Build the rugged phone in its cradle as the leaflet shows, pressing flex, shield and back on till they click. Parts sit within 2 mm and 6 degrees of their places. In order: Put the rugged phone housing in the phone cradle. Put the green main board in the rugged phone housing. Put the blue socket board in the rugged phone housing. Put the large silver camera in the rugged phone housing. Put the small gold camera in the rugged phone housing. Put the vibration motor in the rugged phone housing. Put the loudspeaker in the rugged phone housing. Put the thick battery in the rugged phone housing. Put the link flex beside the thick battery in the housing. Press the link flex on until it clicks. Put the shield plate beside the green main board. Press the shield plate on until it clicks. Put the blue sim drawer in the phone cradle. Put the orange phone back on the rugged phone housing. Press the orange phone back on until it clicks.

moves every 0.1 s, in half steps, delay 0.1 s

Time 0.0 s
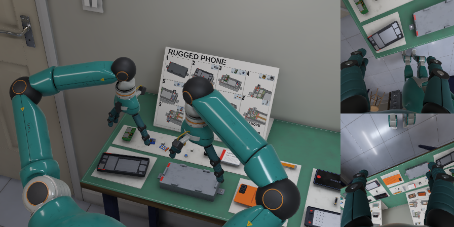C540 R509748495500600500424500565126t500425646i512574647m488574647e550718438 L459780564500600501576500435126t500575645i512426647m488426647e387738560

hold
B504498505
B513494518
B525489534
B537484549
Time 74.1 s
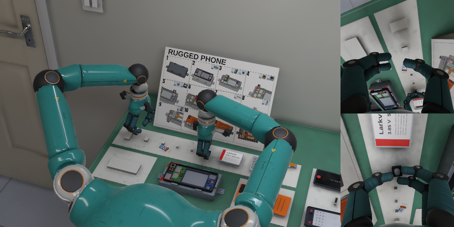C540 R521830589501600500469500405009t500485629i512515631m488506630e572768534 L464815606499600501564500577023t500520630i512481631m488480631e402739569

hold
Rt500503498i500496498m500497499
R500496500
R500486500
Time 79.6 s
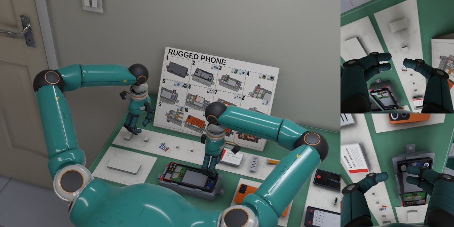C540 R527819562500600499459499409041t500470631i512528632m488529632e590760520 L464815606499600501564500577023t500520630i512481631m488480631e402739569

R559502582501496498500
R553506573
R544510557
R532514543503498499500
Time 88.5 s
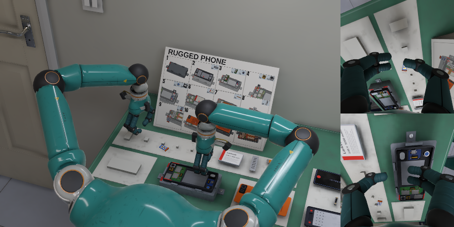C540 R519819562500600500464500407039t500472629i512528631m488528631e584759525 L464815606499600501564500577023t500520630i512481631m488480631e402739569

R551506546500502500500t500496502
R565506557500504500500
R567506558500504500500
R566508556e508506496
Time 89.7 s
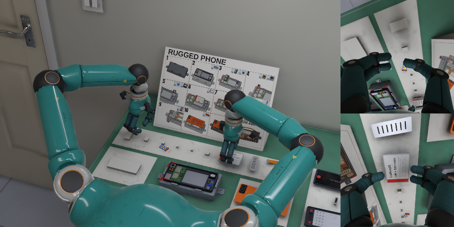C540 R542826583500600499462499408052t500465632i512534633m488534633e588765523 L464815606499600501564500577023t500520630i512481631m488480631e402739569

hold
R500508500
R500516500
R500522500500502500500
R500520500
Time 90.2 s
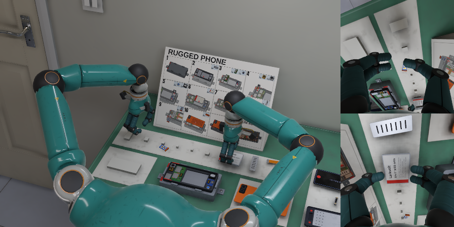C540 R542827583500600500462499408052t500465632i512534633m488534633e588766523 L464815606499600501564500577023t500520630i512481631m488480631e402739569

R500512500
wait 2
Rt500501499i500495498m500495498
hold
Ri500500499m500495498
R500502500t500503499i500501500m500500501
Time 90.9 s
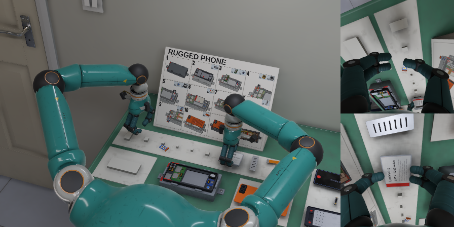C540 R542830583500600500461500408049t500465631i512532632m488532632e588767523 L464815606499600501564500577023t500520630i512481631m488480631e402739569

Rt500506499i500500501m500499501
Ri500498500m500498500
Rt500506498i500496499m500497499
Rt500506498m500495499
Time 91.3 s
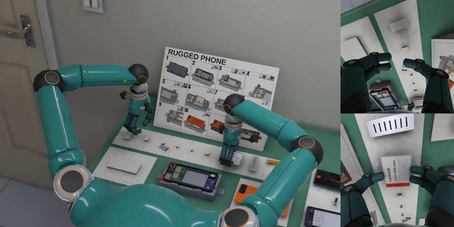C540 R542830583500600500461500408049t500466631i512532632m488532632e588767523 L464815606499600501564500577023t500520630i512481631m488480631e402739569

hold
Rm500496499
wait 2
R500494500
R500484500
R500472500
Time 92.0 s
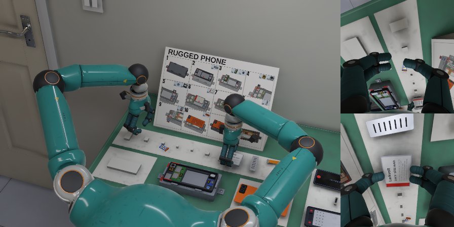C540 R542830583500600499461499408049t500466631i512532632m488532632e588767523 L464815606499600501564500577023t500520630i512481631m488480631e402739569

R496466495
R477466480
R457472464500498500500
R438480445500496500500e497480501
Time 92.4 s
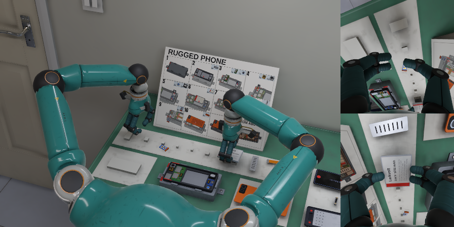C540 R540823581500600500461500408049t500466631i512532632m488532632e588764523 L464815606499600501564500577023t500520630i512481631m488480631e402739569

R428486436500496500500e492480502
R423490432
R423492432499496502500
R433492442
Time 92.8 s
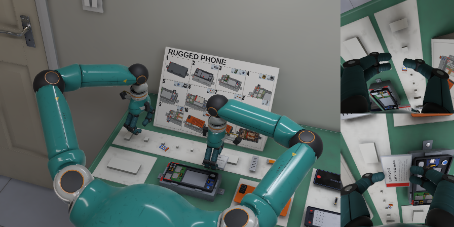C540 R528820570500600500463500407049t500466631i512532632m488532632e587761523 L464814606499600501564500577023t500520630i512481631m488480631e402739569

R445496452
R459500464499498502500
R468502472e485494509
R480510482e488496507
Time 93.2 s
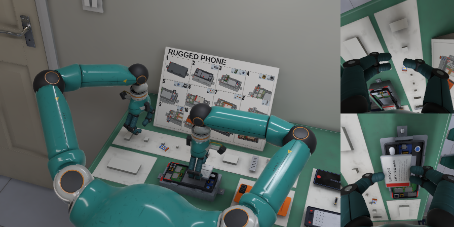C540 R513819557499600500465500406049t500466631i512532632m488532632e583760526 L464815606499600501564500577023t500520630i512481631m488480631e402739569

R489516491
R495514497
R498506499
hold
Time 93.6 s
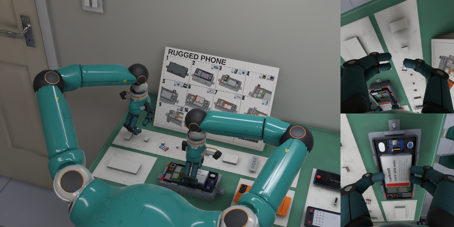C540 R510822555499600500465500406049t500466631i512532632m488532632e581760527 L464815606499600501564500577023t500520630i512481631m488480631e402739569

hold
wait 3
R500504500499498497500
R500510500
R499512502
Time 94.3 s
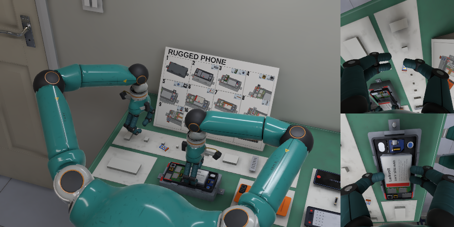C540 R510822554499600500466500406049t500466631i512532632m488532632e581760528 L464815606499600501564500577023t500520630i512481631m488480631e402739569

R500512500
hold
hold
hold
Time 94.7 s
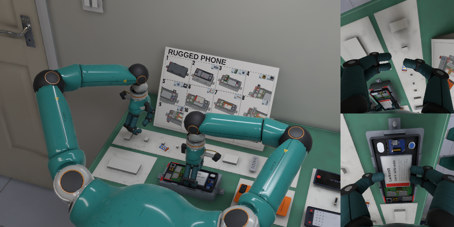C540 R510824555500600500466500406049t500466631i512532632m488532632e581761528 L464815606499600501564500577023t500520630i512481631m488480631e402739569

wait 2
Rt500503499i500498499m500498499
Rt500499500i500499500m500499500
R500494500t500499502i500501502m500501502
R500482500
R500480500i500502502
Rm500501501
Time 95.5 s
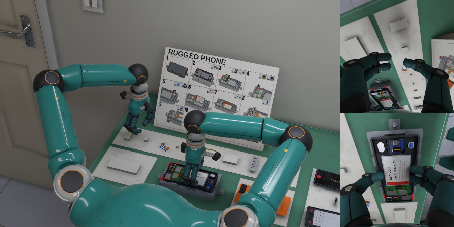C540 R510822555500600500466500406051t500465632i512533633m488533633e581760528 L464815606499600501564500577023t500520630i512481631m488480631e402739569

Rm500501500
hold
Rt500499500
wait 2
R514490504t500509496i500492496m500492496
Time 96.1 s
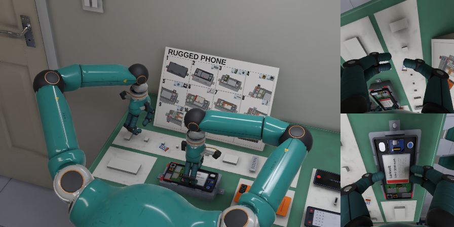C540 R510821555500600500466500406053t500464633i512534634m488534634e581760528 L464815606499600501564500577023t500520630i512481631m488480631e402739569

R531484511500498500500t500512496i500489496m500488496
R556488520t500511497i500489497m500489497
R579496526500496500500i500490499m500489499
R596500532500496500500t500508500i500495500m500495500e550502456
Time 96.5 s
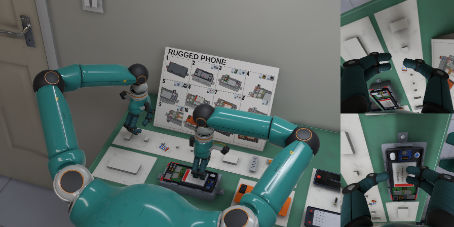C540 R519819558500600500467500406032t500475630i512524631m488524630e585760524 L464815606499600501564500577023t500520630i512481631m488480631e402739569

R606500536500496500500t500506500i500495500m500495500
R608500535500496500500t500502500i500496500m500497500
R608500535500494500500t500501500i500497500
R607500537t500498499
